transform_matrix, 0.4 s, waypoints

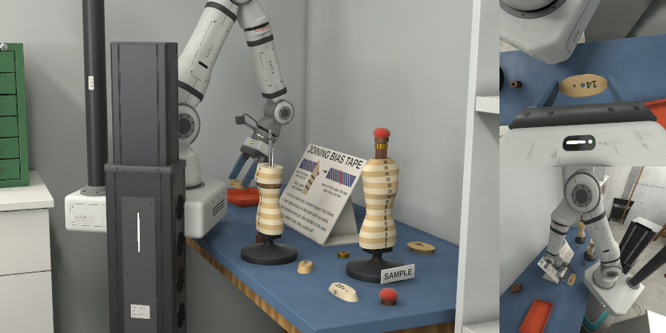R 241 -138 124, -29 45 -85, 85 53 -1, 94. Base. Camera -1707 -550 495, 97 19 -17, 19 -98 1
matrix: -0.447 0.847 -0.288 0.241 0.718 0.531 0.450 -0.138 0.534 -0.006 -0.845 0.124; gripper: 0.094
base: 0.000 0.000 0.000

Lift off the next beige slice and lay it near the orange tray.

matrix: -0.448 0.850 -0.278 0.293 0.720 0.527 0.452 -0.093 0.530 0.002 -0.848 0.052; gripper: 0.084
